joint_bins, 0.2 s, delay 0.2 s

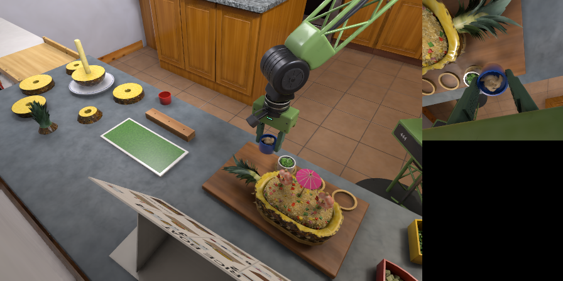R joints -9 31 103 0 46 -37, 810 119 107, 1 0 -100, 72 -69 1, 51. Torso joints 537. Base. Camera 1017 661 650, -5 -72 -69, -100 8 -1

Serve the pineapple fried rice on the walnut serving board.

117 124 145 127 116 142 101 128 128 128 128
